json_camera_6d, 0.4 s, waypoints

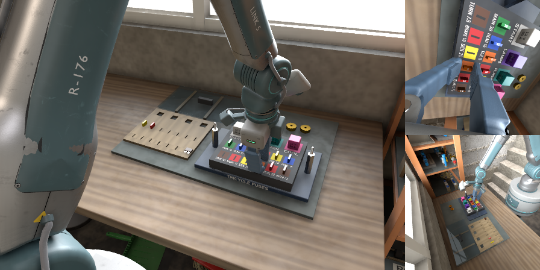R 136 52 744, 13 65 75, 43 -71 55, 23. Base. Camera 559, -4 -80 -60
{"arm": {"position": [0.136, 0.052, 0.744], "rotation": [-0.893, -0.252, 0.374, 0.432, -0.714, 0.551], "gripper": 0.023}, "base": [0.000, 0.000, 0.000]}

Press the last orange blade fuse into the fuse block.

{"arm": {"position": [0.122, 0.028, 0.730], "rotation": [-0.893, -0.251, 0.374, 0.432, -0.712, 0.553], "gripper": 0.023}, "base": [0.000, 0.000, 0.000]}
